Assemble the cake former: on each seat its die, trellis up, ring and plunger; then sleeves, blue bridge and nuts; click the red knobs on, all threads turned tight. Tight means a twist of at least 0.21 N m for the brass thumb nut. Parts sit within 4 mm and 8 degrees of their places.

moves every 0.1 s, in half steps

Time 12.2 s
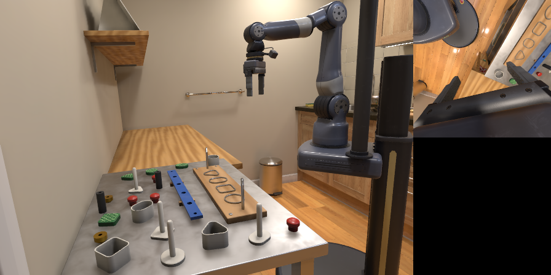C512 R544511509500600500446500416110e625437528

R500500502
B501501503
B503505511
B506511521
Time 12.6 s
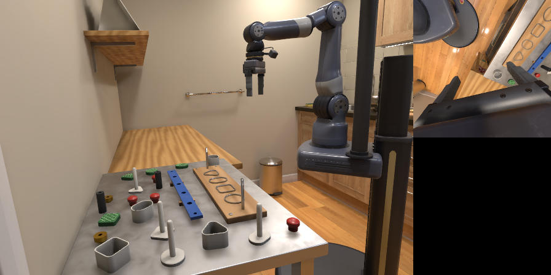C512 R543511506500600500447500415110e624437527

B509516532
B511521542
B513526551
B516530559
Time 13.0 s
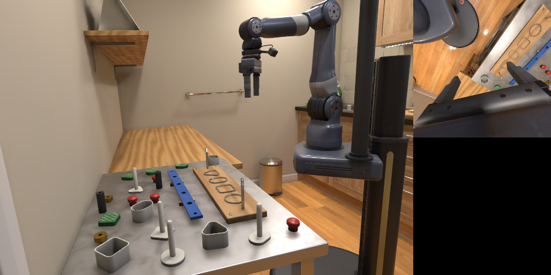C512 R536511487500600500459500409110e615437520

B517533567
B518536573
R502498500 B519538576
B520539577
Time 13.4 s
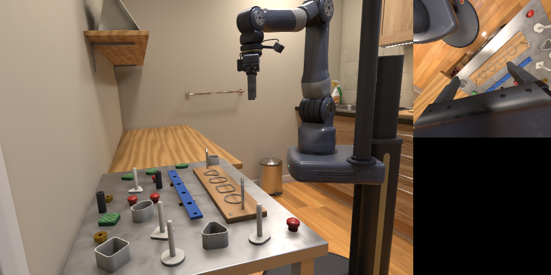C512 R531511454500600500481500402110e601437504

B520540578
B520540578
B518537574
B518536573
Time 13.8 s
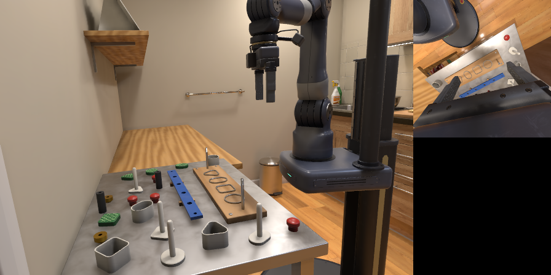C512 R534511420500600501504501400110e590437484

B517533565
B516530560
B513525551
B511521542
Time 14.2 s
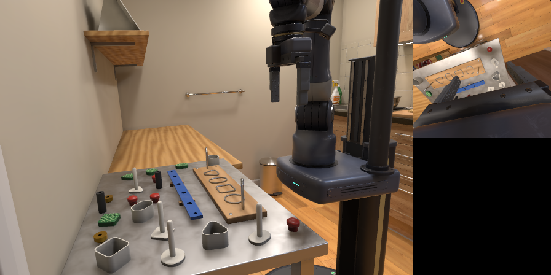C512 R541511396500600501521500402110e585437467

B509517534
R500500502 B506511523
B503505511
hold
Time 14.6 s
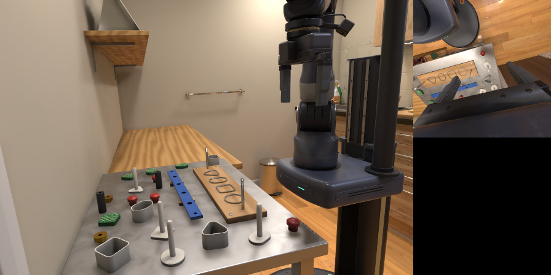C512 R545511388500600500527500404110e584437461

hold
hold
hold
hold
R498498502
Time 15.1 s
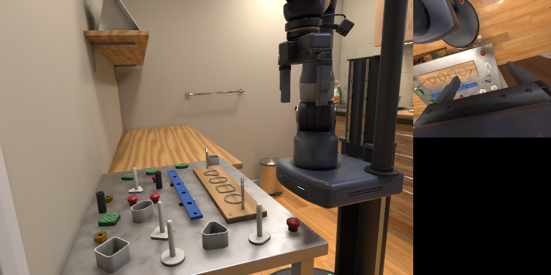C512 R545511388500600500527500404110e584437460

R495492503
R485488505
R461500507500504502500
R433518511498506502460
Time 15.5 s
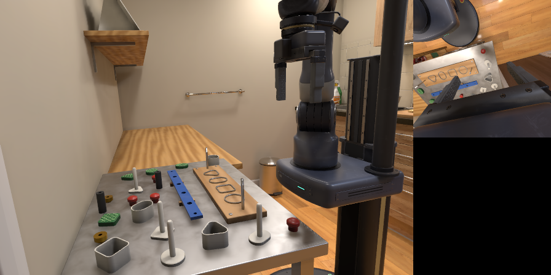C512 R541510388500600501525501403110e583437459

R411538514498506502460
R395554517498506502460
R389560518499508504466
R389562518501508504500
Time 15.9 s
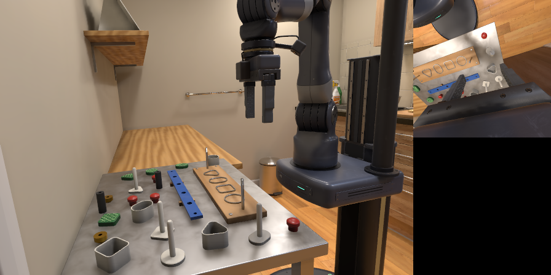C512 R519521392498600499520500402077e575439452

R391562518501508504500
R389564518499508506500
R391562518499506506500
R389560518499506504500
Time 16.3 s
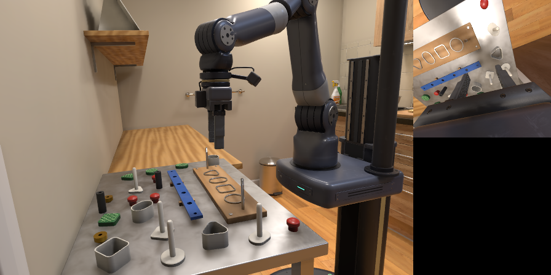C512 R496534396496600500515501401061e560444443

R391560518499508504500
R393562517499508504500
R393562516499508504500
R391562516499508506500
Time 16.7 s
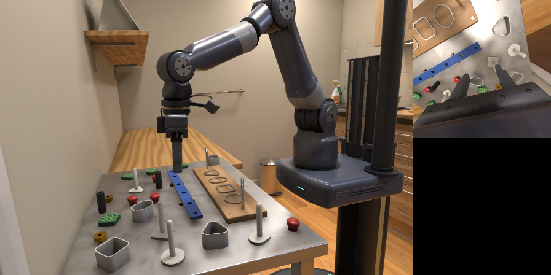C512 R472548399494600500509500400061e542454438

R389562518499508506500
R391562518499506504500
R391562518499506504500
R395560515499508506500
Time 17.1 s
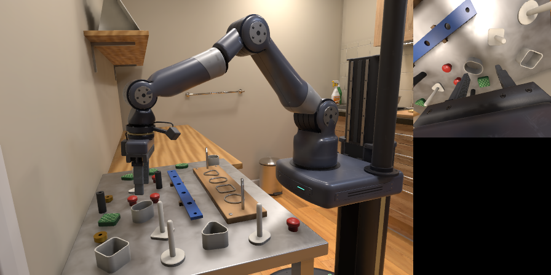C512 R448562403492600500504500400061e524469435

R395558515499508506500
R405552515501506504500
R427542514501506504500
R452526506
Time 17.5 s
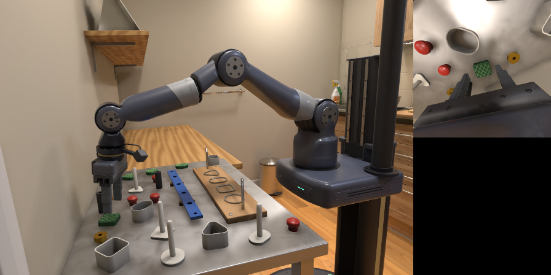C512 R428574407489599501498501400061e510490434

R478510503
hold
hold
hold
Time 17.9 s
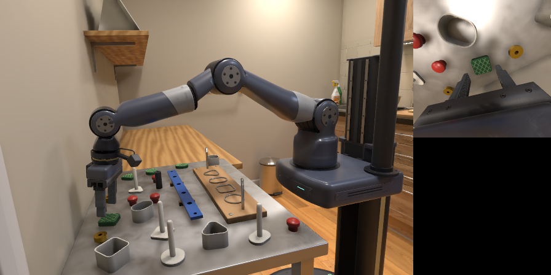C512 R425575407489599501498501400061e508493434

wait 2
R502496502
hold
R502496502
hold
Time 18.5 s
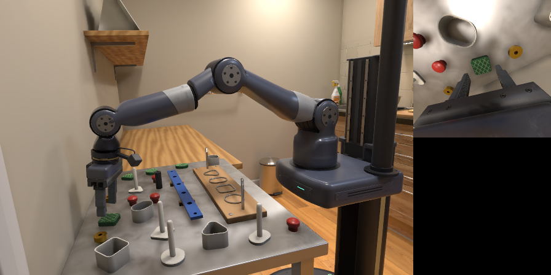C512 R425575407488599501498501400061e508493434

hold
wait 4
R502508502
R502518502
R502528502498502500500
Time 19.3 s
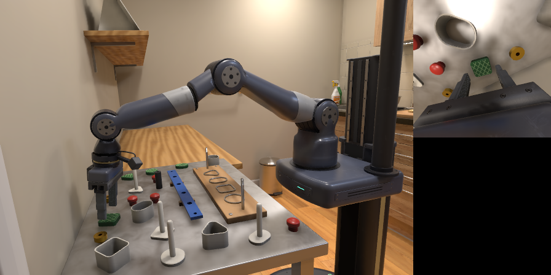C512 R425577407488599501498500400061e508494434

R502532502
R501526504
R500514502
R502504502
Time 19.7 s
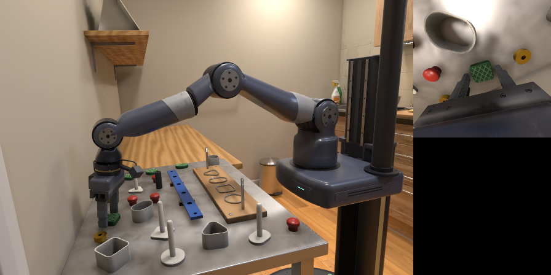C512 R425582407488599500497500400061e507496434

R502500502
hold
R500498502500500500460
R502498502500500500460
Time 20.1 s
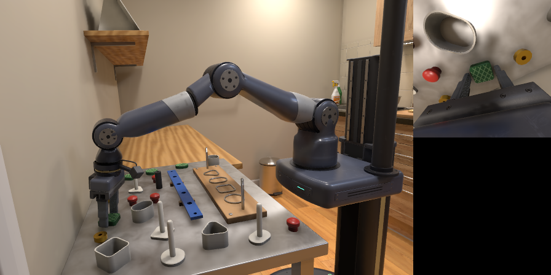C512 R425583407488599500497500400051e507496434

R502498502500500500460
R500496502500500502460
R500498502500500502490
R502498500500500500490
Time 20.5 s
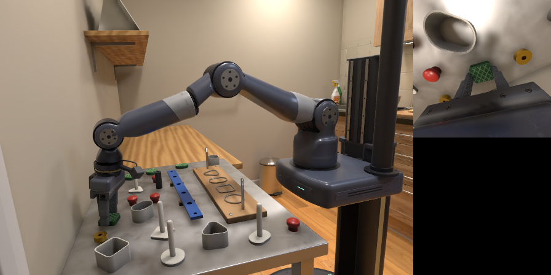C512 R425583407488599501497500400045e507495434

R502498502500500500490
hold
hold
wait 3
R502486500
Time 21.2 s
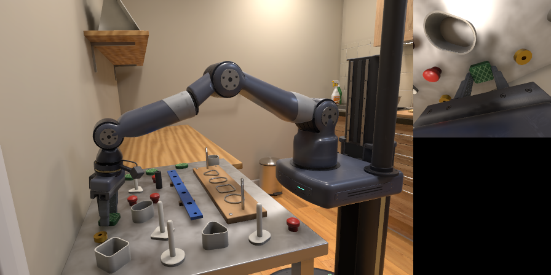C512 R425583407488599501497500400045e507495434

R502470502
R505448503
R514436509500498498500
R536442517500496498500
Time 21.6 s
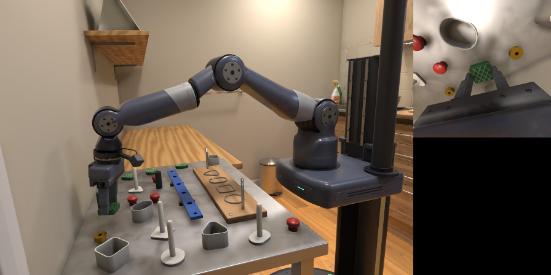C512 R427573408488599500498500400045e510490435

R561462527500494500500
R584484537500492500500
R600498545500490500500
R606504546500490500500
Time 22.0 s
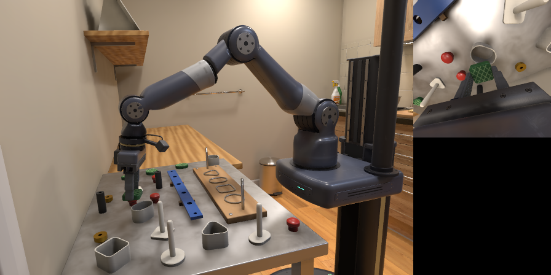C512 R444569415487599499504500400045e521470440

R606506546500490498500
R609506548502490498500
R607506548502490500500
R609506548500490500500
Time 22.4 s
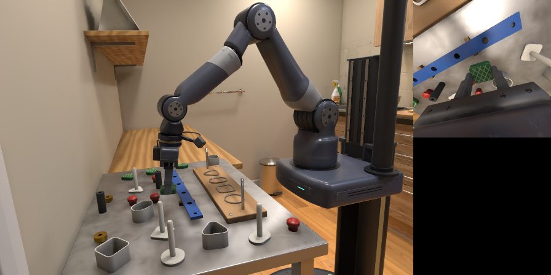C512 R467570424487599499512500401045e534456446

R607506548500490498500
R606506546500490498500
R606506546500490498500
R602506545500490498500
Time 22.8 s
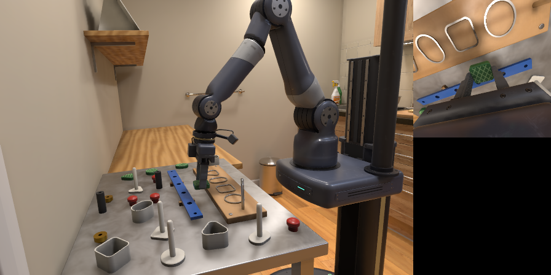C512 R490572434488599497519500402045e547447451

R591504539502490500500
R568504530502494500500
R543502519500496498500
R521500510
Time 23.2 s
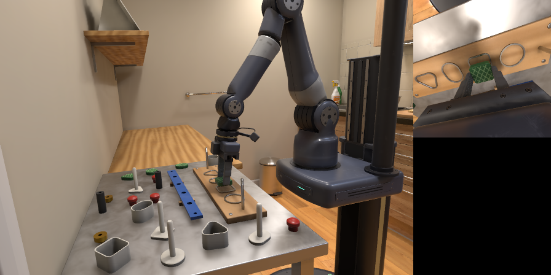C512 R505573439488599497524500403045e555443455

R505500505
R500500502
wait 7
R500500502
hold
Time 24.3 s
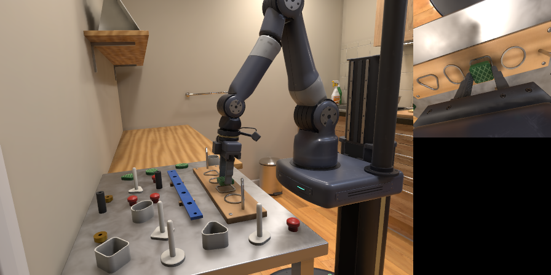C512 R506573440489599497525500403045e555443455

hold
R500500500
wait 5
R500506502
R500514500
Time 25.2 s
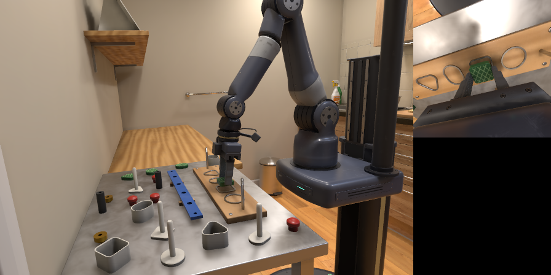C512 R506574440489599497525500403045e555443455

R500518500500500502500
R502518500
R502514500
R500510502
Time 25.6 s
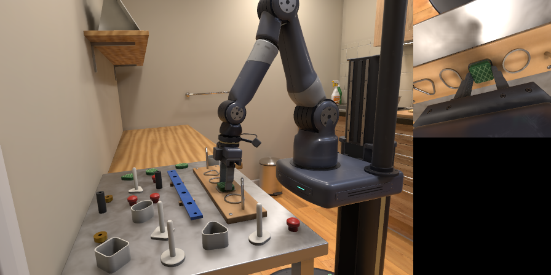C512 R506578440488599497525500403045e551445453

R500504502
hold
hold
R500500502500500500510
hold
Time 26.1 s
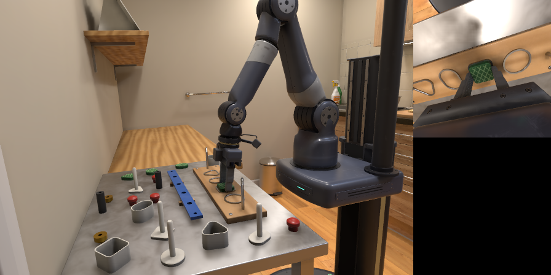C512 R506578440488599497525500403048e551445453

hold
hold
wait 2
R500484500
R498466502
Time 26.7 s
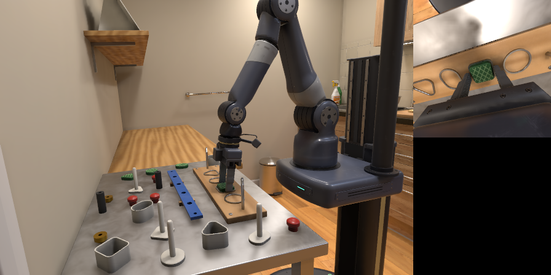C512 R506577440488599497525500403055e552445454

R487450507500502500500
R473446516500504500500
R443458531500508500500
R418478545500514500506
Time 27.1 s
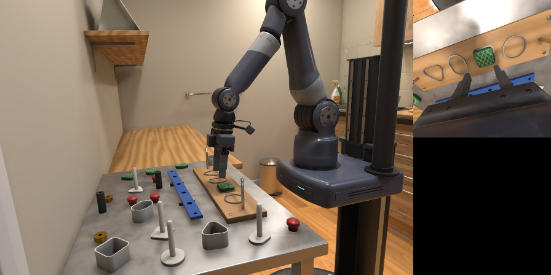C512 R502568442487599497523500403055e557442458

R398492555500516498500
R392500559502516500500
R390502559502518500500
R392500557500518500500
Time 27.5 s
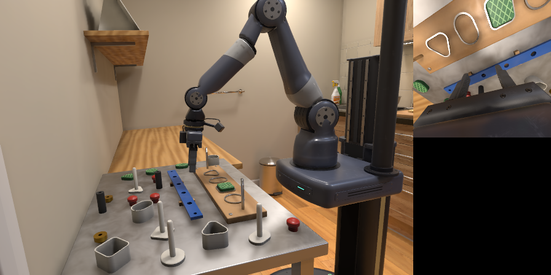C512 R477566456488599499509500400061e543448461

R388500560500518502500
R390500559500518502500
R390500559500518502500
R392500559500516502500
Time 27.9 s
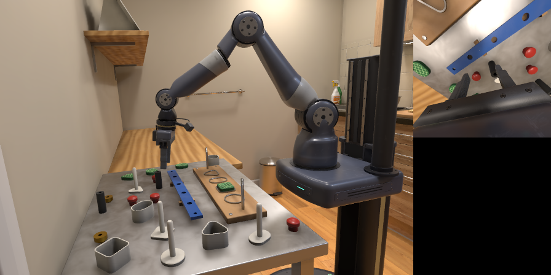C512 R452566469488599500495500400061e528459466

R392500559500518502500
R392500557500518502500
R392502557500516500500
R398506555500516500500
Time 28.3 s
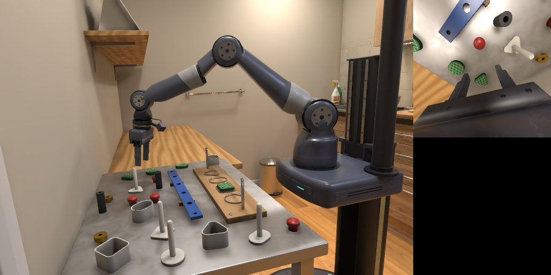C512 R432566481489599502484500401061e512476472

R416516545502514502500
R437526532503510503500
R465530518501506504500
R487526507
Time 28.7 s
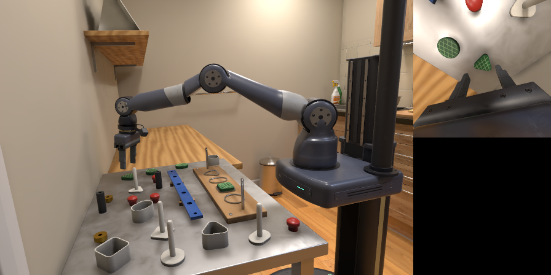C512 R415572490489599503475500403061e503494476

R498514500
hold
hold
R502496500500500500500
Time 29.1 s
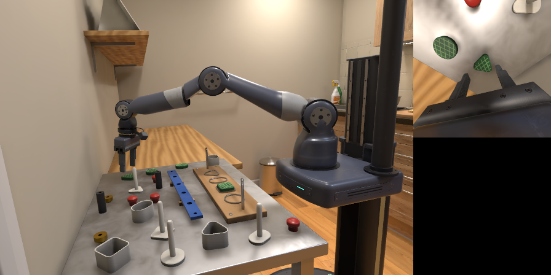C512 R414574490488599503475500403061e502495476

hold
hold
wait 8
R504508499
R504520499
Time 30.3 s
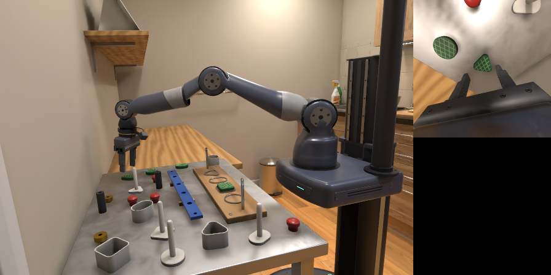C512 R414574490488599503475500403061e502495476

R504530499
R502534500500498500500
R502528500
R502516500
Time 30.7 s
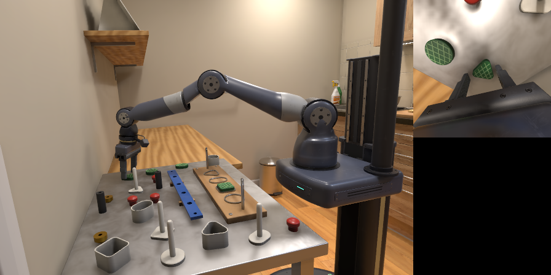C512 R415581490489599503475500403061e501498476

hold
R502500500
R502498500500500500460
R502498500500500500460
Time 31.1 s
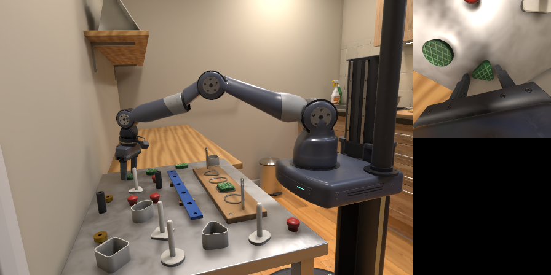C512 R415582490489599503475500403060e501499476

R502498500500500500460
R502498500500500500460
R500498500500500500490
R500498502500500500490
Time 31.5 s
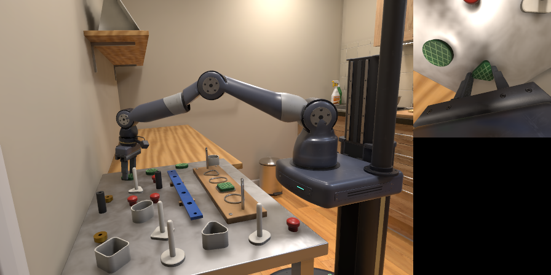C512 R415582490489599503475500403045e501499476

R502498502500500500490
hold
hold
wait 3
R502486500
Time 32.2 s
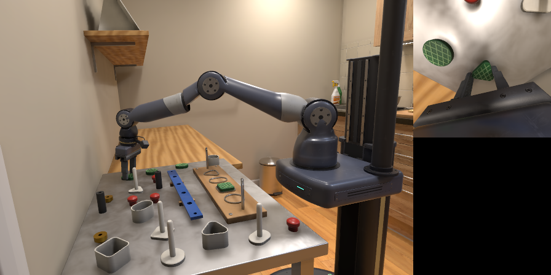C512 R415582490489599503475500403045e501499476

R504470499
R520456498
R540454495
R570464493
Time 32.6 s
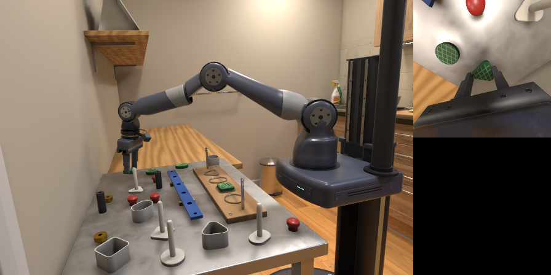C512 R419575489489599503475500403045e505489475

R594482489500502500500
R610492488
R618496486
R620498486
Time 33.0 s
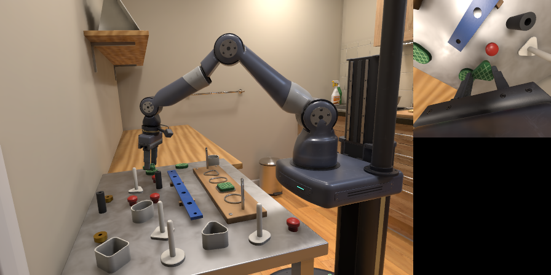C512 R438572487488599503475500403045e518468474

R620500486
R620500486
R620500486500502498500
R622500487
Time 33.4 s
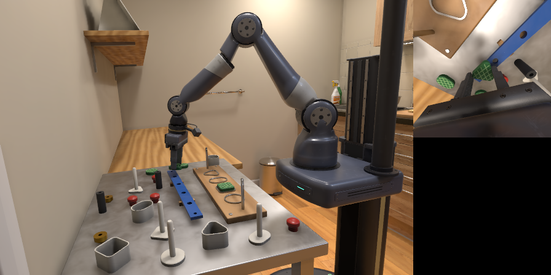C512 R463572483488599504474500403045e533455472

R620500488
R612498488
R600498488
R576500491
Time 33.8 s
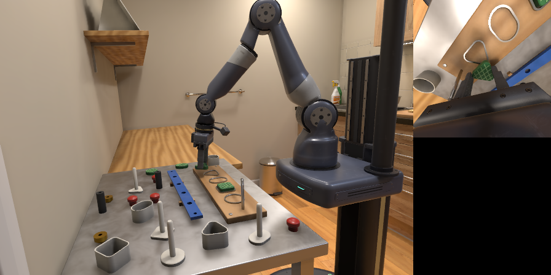C512 R488572480488599504474500404045e547446470

R548500495
R522500497
hold
R502500500
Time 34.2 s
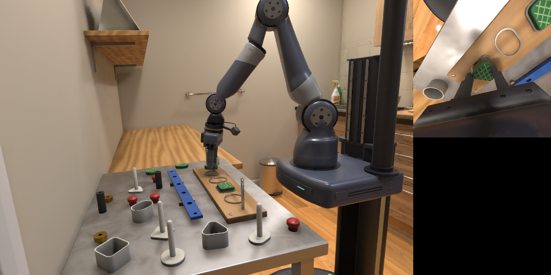C512 R497573478489599503474500404045e550445470

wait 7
R498500502
hold
hold
hold
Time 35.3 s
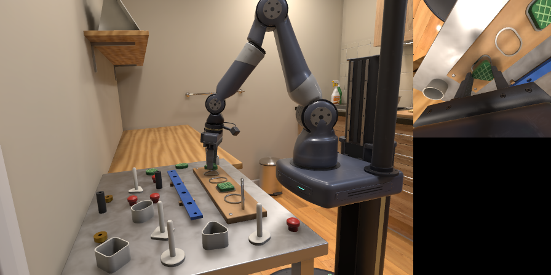C512 R497573479489599503474500404045e550445470

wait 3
R502508500
R502516500
R500518500
R500518500500502500500
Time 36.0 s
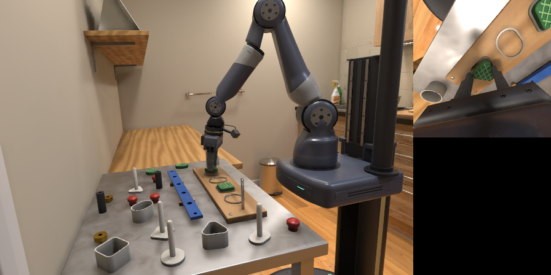C512 R497576479489599503474500404045e548446470

R500514502
R500510502
hold
hold
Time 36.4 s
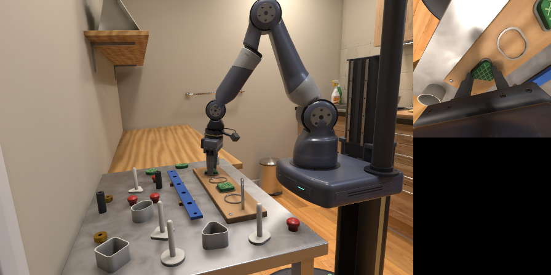C512 R497578479489599504473500404045e545447470

hold
R500500500500500500510
hold
hold
hold
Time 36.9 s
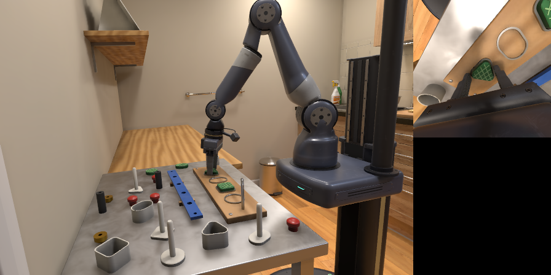C512 R497578479489599504473500404055e545447470

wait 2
R502484500
R502468500
R502444502
R500424502
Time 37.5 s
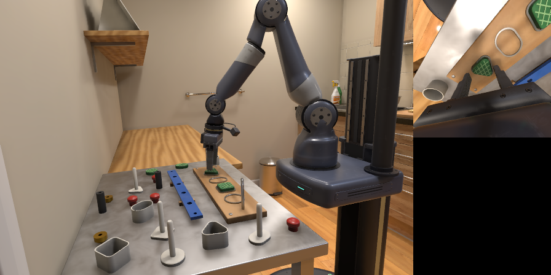C512 R497573479489599504473501404055e552444470

R500410500
R498408502
R492424510500496498500
R482446520499492496500
